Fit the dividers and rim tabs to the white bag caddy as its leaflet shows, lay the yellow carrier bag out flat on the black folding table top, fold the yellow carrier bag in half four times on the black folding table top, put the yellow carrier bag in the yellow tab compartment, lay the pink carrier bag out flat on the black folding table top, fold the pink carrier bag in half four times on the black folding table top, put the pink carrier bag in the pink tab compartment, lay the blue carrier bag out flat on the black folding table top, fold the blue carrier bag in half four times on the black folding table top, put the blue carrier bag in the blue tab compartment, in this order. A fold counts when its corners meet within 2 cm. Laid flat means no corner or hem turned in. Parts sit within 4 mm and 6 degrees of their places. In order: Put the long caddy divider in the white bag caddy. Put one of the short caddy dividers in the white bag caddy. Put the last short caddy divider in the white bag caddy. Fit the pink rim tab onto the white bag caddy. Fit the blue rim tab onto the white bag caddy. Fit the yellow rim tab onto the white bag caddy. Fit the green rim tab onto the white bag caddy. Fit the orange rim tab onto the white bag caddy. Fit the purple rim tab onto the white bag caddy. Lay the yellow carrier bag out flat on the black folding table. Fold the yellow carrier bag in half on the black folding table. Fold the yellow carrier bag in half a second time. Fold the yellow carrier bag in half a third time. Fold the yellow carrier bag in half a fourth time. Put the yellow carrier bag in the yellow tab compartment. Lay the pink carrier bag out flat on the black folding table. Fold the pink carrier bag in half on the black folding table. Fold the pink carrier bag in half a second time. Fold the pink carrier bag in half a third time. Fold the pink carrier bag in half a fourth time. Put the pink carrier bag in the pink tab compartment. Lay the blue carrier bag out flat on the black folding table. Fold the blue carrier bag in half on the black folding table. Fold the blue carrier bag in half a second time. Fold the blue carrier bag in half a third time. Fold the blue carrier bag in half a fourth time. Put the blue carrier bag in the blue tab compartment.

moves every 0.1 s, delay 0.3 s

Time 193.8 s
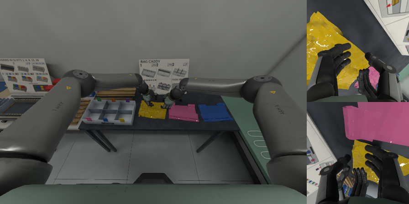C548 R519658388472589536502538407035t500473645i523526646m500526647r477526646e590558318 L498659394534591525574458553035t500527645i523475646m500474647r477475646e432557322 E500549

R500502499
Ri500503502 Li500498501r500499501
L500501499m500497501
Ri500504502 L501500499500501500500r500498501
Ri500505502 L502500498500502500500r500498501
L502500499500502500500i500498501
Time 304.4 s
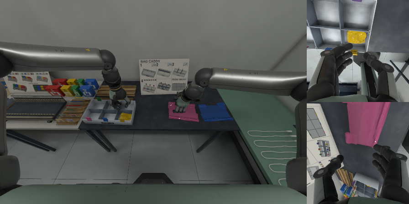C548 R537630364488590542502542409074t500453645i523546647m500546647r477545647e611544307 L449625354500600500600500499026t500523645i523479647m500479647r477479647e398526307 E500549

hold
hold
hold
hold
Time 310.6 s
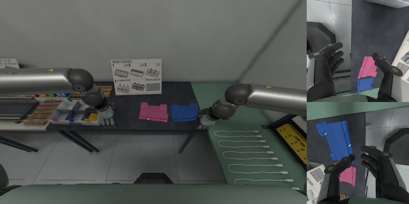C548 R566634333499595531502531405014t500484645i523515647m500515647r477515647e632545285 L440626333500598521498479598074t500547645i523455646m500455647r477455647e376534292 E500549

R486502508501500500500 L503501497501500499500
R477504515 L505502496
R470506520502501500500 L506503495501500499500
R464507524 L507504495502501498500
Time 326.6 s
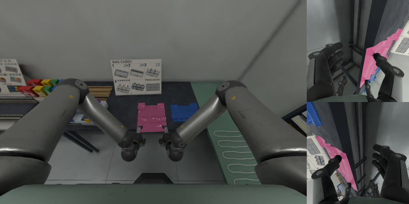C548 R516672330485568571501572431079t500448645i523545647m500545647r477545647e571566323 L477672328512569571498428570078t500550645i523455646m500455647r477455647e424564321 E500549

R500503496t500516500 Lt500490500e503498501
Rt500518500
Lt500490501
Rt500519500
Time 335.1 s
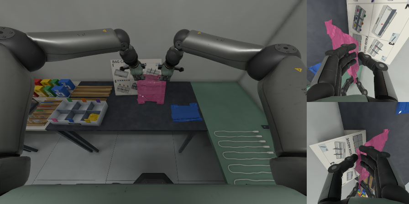C548 R513603403485586549501550413000t500492644i523511647m500508646r477510646e581535320 L476602402513586549498450587000t500509645i523487647m500492646r477490647e414525314 E500549

R500473507 L500473507
R500483503 L500483503
R500491501 L500492501
hold
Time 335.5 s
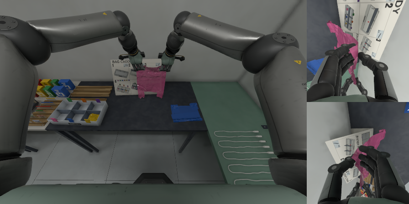C548 R513589411485586549501550413000t500492644i523511647m500508646r477510646e574529321 L476588411514586550498450587000t500509645i523487647m500492646r477490647e421521315 E500549

L500499499
hold
hold
hold
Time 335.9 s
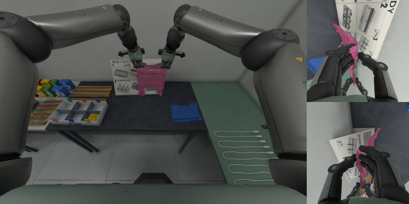C548 R513586412485586549501550413000t500492644i523511647m500508646r477510646e572527320 L476585412513586550498450587000t500509645i523487647m500492646r477490647e423519314 E500549

L499499498
R501500498
L499499498
hold
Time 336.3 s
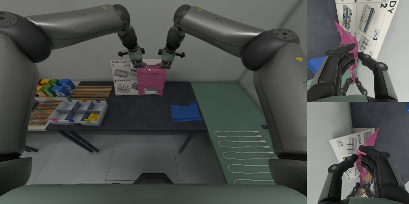C548 R513586412485586549501550413000t500492644i523511647m500508646r477510646e572527320 L476585412513586550498450587000t500509645i523487647m500492646r477490647e423519314 E500549

hold
hold
hold
R500507492 L500508492
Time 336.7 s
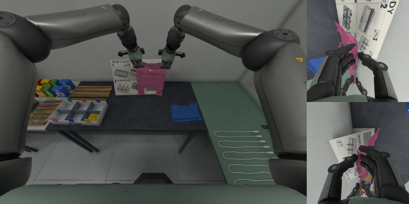C548 R513586412485586549501550413000t500492644i523511647m500508646r477510646e572527320 L476585412513586550498450587000t500509645i523487647m500492646r477490647e422519314 E500549

R500516484 L500517485e491505500
R500524478 L500524479
R500527475 L500527475
R500530473 L500529472
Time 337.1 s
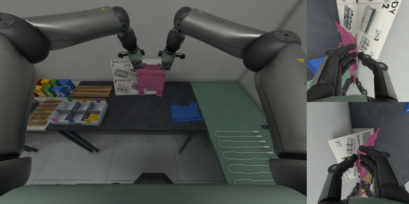C548 R513587411485586549501550413000t500492645i523511647m500508646r477510646e573528320 L476586411513586550498450587000t500509645i523487647m500492646r477490647e421520314 E500549

R499528472 L500528472
R500529471 L500528471
R500527472e511510498 L500527472
R500527471501500500500e511512498 L500528472501500500500
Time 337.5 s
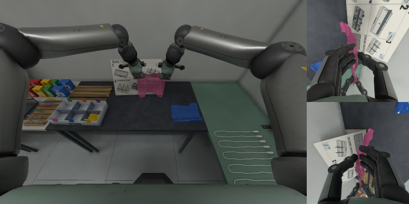C548 R514600400485586549501550413000t500492645i523511647m500508646r477510646e582534320 L476599399513586550498450586000t500509645i523487647m500492646r477490647e413523313 E500549

R500527471e511515498 L500528471
R500528471502500500500e510516498 L500528471502500500500
R500528471503500500500 L500528471503500500500
R500528471503500500500 L500528471503500500500
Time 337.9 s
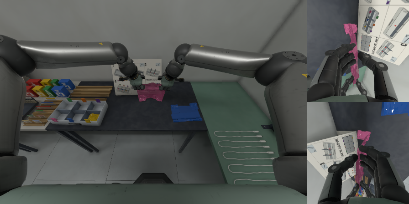C548 R514611389485585550501551414000t500492645i523511647m500508646r477510646e589539319 L476610389513585551498449586000t500509645i523487647m500492646r477490647e407528312 E500549

R500528471502499500500 L501527471502500500500e497512501
R500528471502500500500 L500528471502500500500
R500527471503500500500 L501527472503500500500
R499527471503500500500 L500528471503500500500
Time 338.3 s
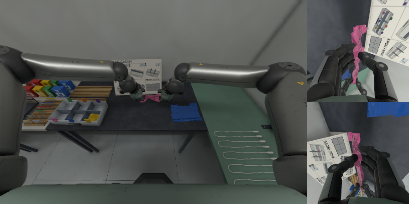C548 R514624377485583553501554416000t500492645i523511647m500508646r477510646e593546317 L476623377513583554498446584000t500509645i523487647m500492646r477490647e402534312 E500549

R500528470503500500500 L500527471503500500500
R500528470504500500500 L500528471504500500500
R500527471505500500500e500519498 L501527471505500500500e505520503
R500528470506500500500e499520498 L500528470506500500500
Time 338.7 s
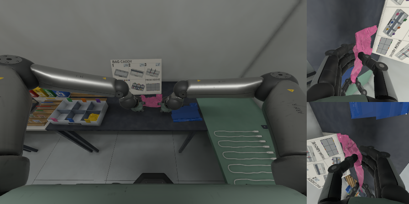C548 R514636365485581556501557418000t500492645i523511647m500508646r477510646e595554317 L477635365513581557498443582000t500509645i523487647m500492646r477490647e401540312 E500549

R499527471506500500500e499522498 L500527471507500500500
R499527472506499500500e499520497 L500527471506501500500
R500525473506499500500e496513498 L501526473506501500500
R500520477505500500500 L501521478505500500500
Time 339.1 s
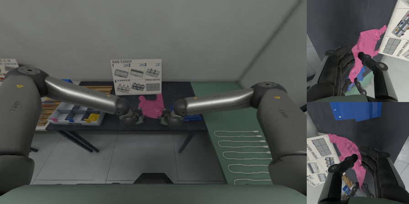C548 R514649353485577562501563422000t500492645i523511647m500508646r477510646e596563316 L477648352513577563498437578000t500509645i523487647m500492646r477490647e402549314 E500549

R500513484504500500500 L500514484504500500500
R500507491 L500507491502500500500
Ri500510503
Ri500513504m500497499 Li500496501
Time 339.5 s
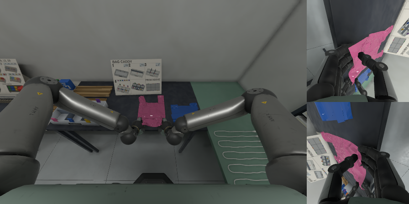C548 R514660342485571569501570429000t500492645i523507646m500508646r477510646e594569316 L477660341513571570498430571000t500509645i523487647m500492646r477490647e405559315 E500549

Ri500514504
Ri500515505m500497498r500501501
Rt500498500i500507502m500504500r500501500 Lt500503500i500497501m500498500
R500505495t500494500i500512503m500508501r500505500 L500501498t500508500i500493501m500494500r500496500
R500506493t500490500i500517503m500514501r500510500 L500502495t500512500i500487501m500489500r500493500
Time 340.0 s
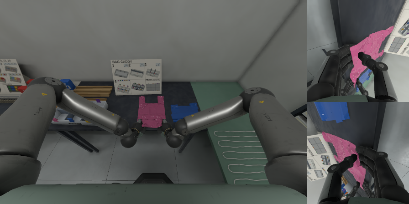C548 R514661341485570570501571430000t500490645i523504644m500506646r477509646e592569316 L477661340513570571499429570000t500509645i523493645m500492646r477490647e407560316 E500549

R500506491t500486499i500520503m500518501r500516500 L500503493t500512500i500482502m500488501r500489500
R500508489t500487500i500530504m500522502r500519501 L501504491t500512500i500479502m500483501r500488500
R500509487t500488500i500532504m500527503r500523501 L501506489t500512500i500474503m500480501r500488500
R500510486t500489500i500542503m500532502r500528501 L500507489t500512500i500469502m500476501r500484500
R500512487t500489500i500541503m500537502r500533501 L500508488t500513500i500464502m500471501r500479501
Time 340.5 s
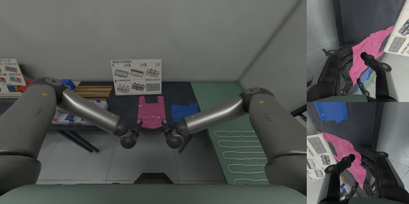C548 R514661340485570570501571430007t500482645i523504643m500507643r477512645e592569316 L477661339513569571499429570013t500518645i523492644m500487645r477485646e407560316 E500549

R500513487t500488500i500550500m500542501r500537500 L500509487t500513500i500459501m500465501r500474501
R500511491t500488500i500550500m500546499r500517500 L500508492t500513500i500455499m500463500r500477500
Rt500487500i500528499m500512500r500503501 Lt500513500i500481500m500488500r500488500
Ri500498502m500495502r500495502 Li500502502m500501501r500496500
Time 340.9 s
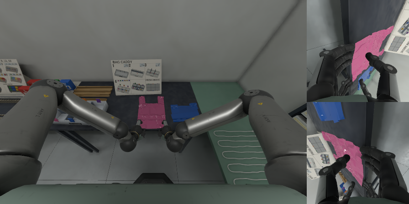C548 R515661337485569570501571430030t500470645i523513641m500518642r477524644e593571317 L477661336513569571498428570031t500529645i523484642m500481643r477478645e407562316 E500549

Ri500488504m500488504 Li500511503m500507502
Ri500487503m500490502r500497501 Li500510502m500506501r500502500
Rm500495501 Lm500503501
hold
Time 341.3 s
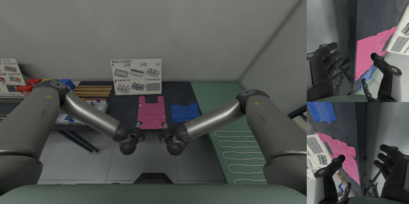C548 R515664333485570569501570429081t500456645i523559644m500555644r477549646e591571316 L477663332513570570499429571078t500544645i523444644m500448645r477453646e408563315 E500549

Ri500498500
hold
hold
hold
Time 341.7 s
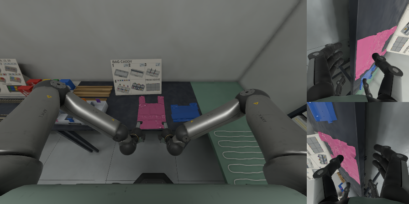C548 R515664333485570570501571429075t500453645i523547646m500546647r477546647e590571316 L477663332513570570499429571075t500547645i523454646m500454646r477454646e408563316 E500549

R499500500 L500500500
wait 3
R503503493 L499503492
R505506490 L498507488
R504507501 L500508498
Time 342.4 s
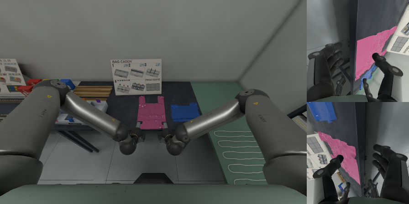C548 R514664333485570570501571429075t500453645i523546646m500546647r477546647e590571316 L477663333513570570499429571075t500547645i523454646m500454647r477455646e409563316 E500549

R502508515 L502508512
R502511516 L502511512
R501513508 L501514505
R500513501 L500513500
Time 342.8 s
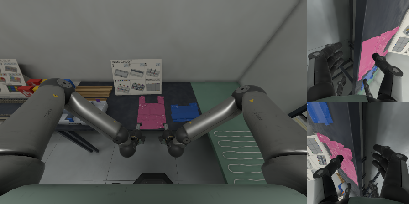C548 R516667333485570570501571429075t500453645i523546646m500546647r477546647e587568319 L477666332513570571499429570075t500547645i523454646m500454647r477455646e412562318 E500549

R500510499 L500509499
R501507499 L500505499
R501505500t500505500
Rt500508501
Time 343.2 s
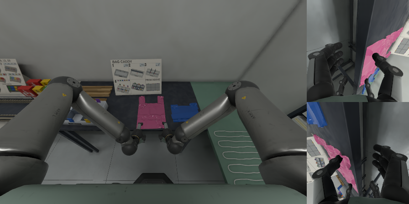C548 R516672336485570570501571430079t500449645i523546646m500546647r477546647e580565321 L477671334513570571499429570076t500547645i523454646m500454647r477455646e419562320 E500549

Rt500509501
Rt500511501 L499501499t500496500
R499501499t500512501 L498501499t500495501e489503498
R497500498t500513501 L496501498e481507494
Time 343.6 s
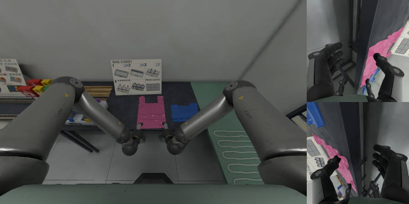C548 R516672337485569571501572430081t500447644i523546646m500546647r477546647e578565322 L477672335513569571498429570078t500550644i523454646m500454647r477455646e421562320 E500549

R496501493t500513501 L495502494t500494501e476513491
R496502487t500513500 L496501490e475516489
R497502483t500513500 L498501486t500492500e475520487
R499502482 L499501487t500491500e478523486
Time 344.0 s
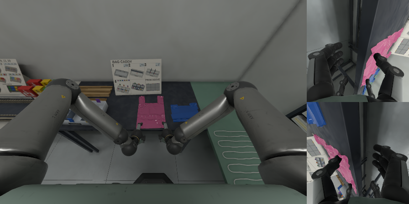C548 R515672337485569571501572430079t500449645i523546646m500546647r477546647e579566322 L476672334513569571499429570079t500550645i523454646m500454647r477455646e417563319 E500549

R500503483t500513500 L500501487t500490500e482527485
R501503484t500513500 L499501488e486527485
R501503489t500514500 L498501492t500489500e492518490
Le495507495
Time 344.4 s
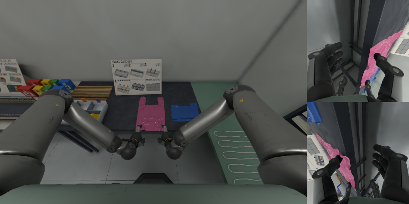C548 R514671331485569571501572430077t500451645i523546646m500546647r477546647e580569321 L476672329512570571498429570079t500551645i523454646m500454647r477455646e407571314 E500549

Rt500514500 L499502498t500489500
Rt500514500
Rt500515500 Lt500489500
hold
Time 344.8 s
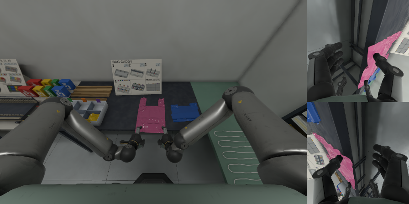C548 R515671328485569571501572430077t500451645i523546646m500546647r477546647e579571321 L476672327513569571498429570077t500549645i523454646m500454647r477455646e405579310 E500549

R501500500t500506500i500497500m500497500r500497500 L500499500t500496500i500503500m500503500r500503500
R503492507t500502500i500493500m500494500r500494500 L502491507t500499500i500507500m500506500r500507500
R503486514t500500499i500490500m500490500r500491500 L503485514i500510500m500510500r500510500
R502487519t500498500i500489500m500489500r500489500 L501487518t500502500i500511500m500511500r500512500
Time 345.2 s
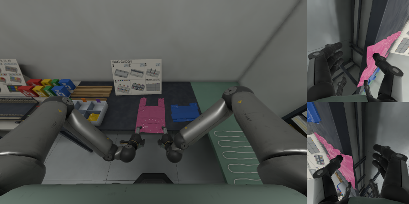C548 R515671328485569571501572430076t500452645i523546646m500546647r477546647e579571321 L476672328513569571498428570076t500548645i523454646m500454647r477455646e406578311 E500549

R501493515t500498500i500488500m500488500r500488500 L499492515i500512500m500512500r500512500
R500495506i500488500m500488500r500488500 L498495506i500512500m500512500r500512500
R500495499i500488500m500488500r500488500 L500495498i500512500m500512500r500511500
R501495495i500488500m500488500r500488500 L501495495i500512500m500512500r500511500
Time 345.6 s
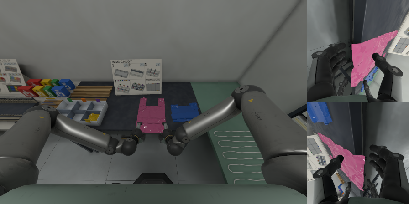C548 R515667334485570570501571429065t500453645i523536646m500536647r477536647e586568319 L477667334512570570498429571065t500547645i523464646m500464647r477465646e393582302 E500549

R501495494i500488500m500488500r500488500 L501495494i500499500m500512500r500511500
R500495495t500504500i500499500m500499500r500499500 L500496495t500497500i500499500m500499500r500499500
R500497496t500508500i500501499m500501499r500501499 L500497495t500491500i500502499m500500499r500499500
R500499496t500510499i500500499m500500499r500500499 L500499495t500489499i500505499m500499499r500499499
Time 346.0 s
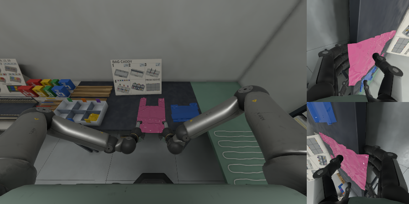C548 R516665334485570570501571429052t500453645i523522647m500522647r477523647e588568318 L476665334513570570498429571052t500548645i523477647m500478647r477478646e391582300 E500549

R500500497t500509499i500498499m500498499r500498499 L500500496t500499500i500502500m500504500r500503500
R500500497t500501500i500498501m500498501r500498501 Lt500499500i500503500r500504500
R500499498t500501501i500497501m500497501r500497501 L500500497t500497501i500504501m500504501
Rt500504501i500497501m500496501r500496501 Lt500493500m500504500r500504500
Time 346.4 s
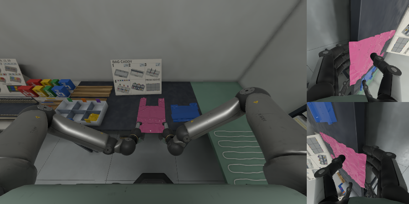C548 R516664333485570570501570429043t500459645i523521646m500520646r477521646e590569317 L476664332513570570499429571043t500540645i523478646m500479646r477479646e392580301 E500549

Rt500508500i500495500m500496500r500495500 Lt500490500i500504500
Rt500511500 L500499499t500488500i500505500
Rt500512500 Lt500488500
Rt500512500i500499500 Lt500488500
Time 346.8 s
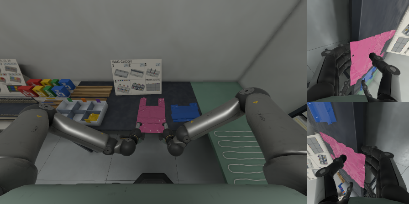C548 R515664332485570570501571429036t500463645i523517647m500517647r477517647e590570317 L476664332513570570499429571036t500537645i523481647m500484647r477483646e392580302 E500549

Rt500512500 Lt500494500i500503500m500503500r500502500
Rt500505498i500498499m500497499r500497499 Lt500497501i500503500
Rt500513495i500492497m500492497r500492497 Lt500497501i500503500r500502500
Rt500502500i500501500m500500499r500501500 Lt500496501i500503500m500503500r500502501
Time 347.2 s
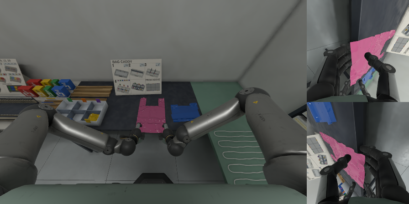C548 R516664332485570570501571429022t500475645i523514647m500515647r477514647e590570317 L476664332513570570499429571022t500525645i523485647m500485647r477485646e392580302 E500549

Rt500502501i500502501m500502501 Lt500495500i500504499m500503499r500502500
Rt500500502 Lt500495500i500505499m500504500r500502501
Rt500504499i500498500m500499500r500498500 Lt500494499i500505498m500504499r500503500
Rt500499500i500501500m500501500r500501500 Lt500494499i500505498
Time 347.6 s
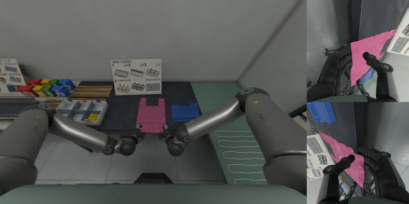C548 R516664332485570570501571429009t500484643i523511645m500510645r477510645e590570317 L476664332513570570499429571017t500522646i523487647m500488647r477487646e392580302 E500549

Rt500500501 Lt500494499m500503499
Lt500494499i500505498m500504499
Lt500494499
Rt500501500 Lt500495499m500504499
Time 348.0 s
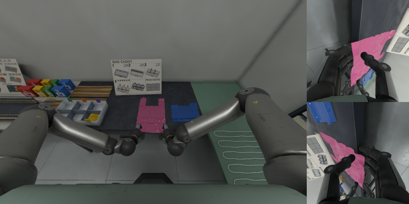C548 R516664332485570570501571429012t500484644i523513646m500513646r477513646e590570317 L476664332513570570498429571006t500516645i523488647m500492646r477490647e392580302 E500549

Lm500505499
Li500503499m500505498
Rt500509499i500497500m500492499r500495500
Li500502500
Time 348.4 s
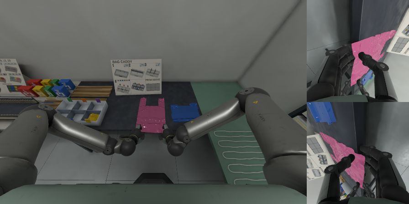C548 R516664332485570570501571429013t500483645i523515647m500514646r477515646e590570317 L476664332513570570498429571000t500510644i523489646m500492646r477490647e392580302 E500549

hold
hold
Li500499500m500501499
Lm500502499
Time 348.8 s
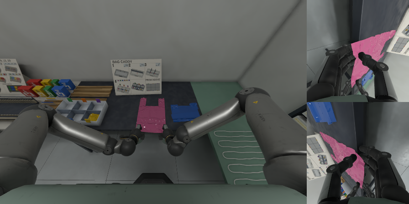C548 R516664332485570570501571429001t500490644i523512647m500508646r477511646e590570317 L476664332513570570498429571000t500510644i523490646m500493646r477490647e392580302 E500549

Li500498500m500503498
Li500498500m500505498
Li500499500
hold
Li500501500
hold
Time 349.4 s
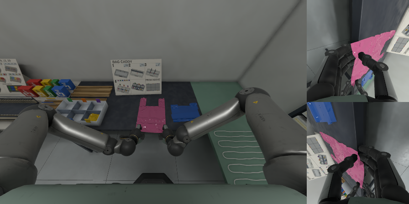C548 R516664332485570570501571429000t500491645i523512646m500508646r477510646e590570317 L476664332513570570498429571000t500509644i523488647m500492646r477490647e392580302 E500549

hold
R499497499498499501500 L502497499498502499500
R499494499497497501500 L502494499497504499500
R499492498496496501500 L501492498497504499500
R499491498496495502500 L501490498496504498500
R500490498496496502500 L501490498496504498500m500503499
R500489498496496501500e515493494 L499490498496505499500m500502499e488509481
